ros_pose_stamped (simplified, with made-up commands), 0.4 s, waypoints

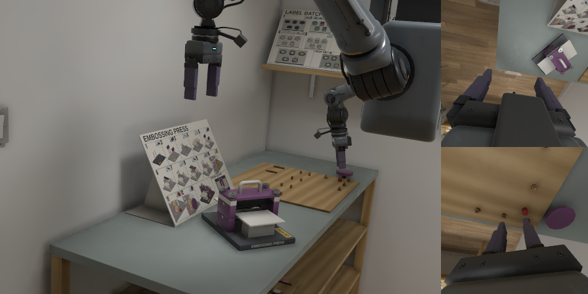R 310 -685 940, -20 -3 -98, 42 -91 -5, 36. L 431 315 1299, 0 0 -100, 0 -100 0, 94. Base. Camera -181 1391 1459, 44 -87 -23, -88 -47 8
right_pose: {position: {x: 0.3095, y: -0.6848, z: 0.9399}, orientation: {x: -0.971, y: -0.215, z: 0.099, w: 0.006}}
right_gripper: {position: 0.0358}
left_pose: {position: {x: 0.4315, y: 0.3152, z: 1.2995}, orientation: {x: -1.000, y: 0.000, z: 0.000, w: 0.000}}
left_gripper: {position: 0.0940}
base: {forward: 0.0000, left: 0.0000, turn_left: 0.000}

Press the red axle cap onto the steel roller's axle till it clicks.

right_pose: {position: {x: 0.3112, y: -0.7134, z: 0.9199}, orientation: {x: -0.970, y: -0.203, z: 0.129, w: -0.025}}
left_pose: {position: {x: 0.4321, y: 0.3149, z: 1.2993}, orientation: {x: -1.000, y: 0.000, z: 0.000, w: 0.000}}
base: {forward: 0.0002, left: -0.0001, turn_left: 0.000}
